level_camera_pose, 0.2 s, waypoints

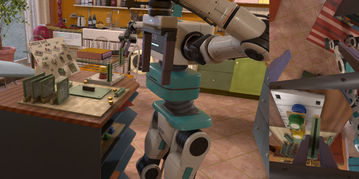R -71 319 1723, -25 70 -67, 94 0 -35, 24. L 69 185 706, 0 100 0, -35 0 94, 128. Base. Camera 1356, 2 32 95, 100 -5 0
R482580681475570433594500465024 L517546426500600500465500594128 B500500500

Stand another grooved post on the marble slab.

R482592681476571434594500466015
